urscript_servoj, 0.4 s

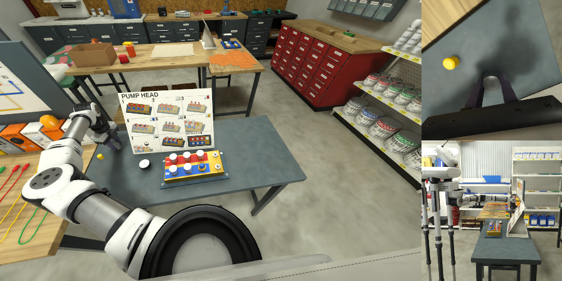R joints -67 89 96 55 88 84 118, 761 425 29, 1 0 -100, 96 -28 1, 32. Torso joints 667. Base. Head -7 50. Camera 247 -9 605, 64 -8 -76, -12 -99 0
servoj([-1.1626, 1.5501, 1.6756, 0.9583, 1.5275, 1.4621, 2.0576])
rq_move(180)
set_torso([0.667])
set_base([0.000, 0.000, 0.0000])
set_head([-0.1232, 0.8660])

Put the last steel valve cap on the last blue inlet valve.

servoj([-1.2293, 1.6591, 1.6301, 1.1050, 1.4672, 1.5480, 1.6006])
rq_move(203)
